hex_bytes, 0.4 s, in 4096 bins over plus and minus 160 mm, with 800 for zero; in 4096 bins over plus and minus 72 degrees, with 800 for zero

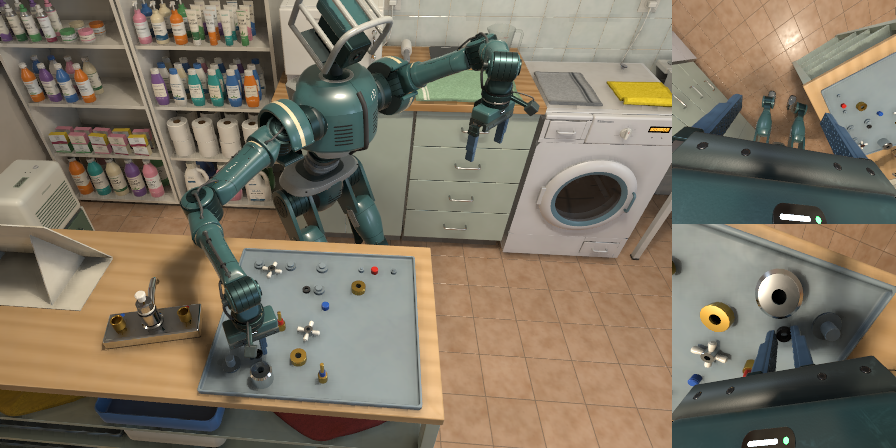R -202 934 588, 0 100 1, -91 0 -41, 20. L 360 645 983, 0 100 0, -75 0 -66, 110. Base. Camera 1837, -1 68 74, 100 2 0

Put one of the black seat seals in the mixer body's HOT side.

61F96959480080587CD73800800800800800800000800800800
